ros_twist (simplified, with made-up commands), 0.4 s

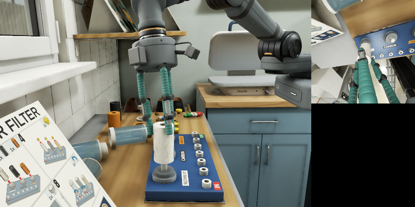R 571 388 1011, -10 22 -97, 42 -88 -24, 46. Base. Camera 545 945 1207, 7 -97 -24, -100 -7 -3

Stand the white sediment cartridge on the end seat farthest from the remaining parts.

twist: {linear: {x: 0.000, y: 0.000, z: -0.022}, angular: {x: 0.00, y: 0.00, z: 0.00}}
gripper: {position: 0.036}
cmd_vel: {linear: {x: 0.000, y: 0.000}, angular: {z: 0.000}}
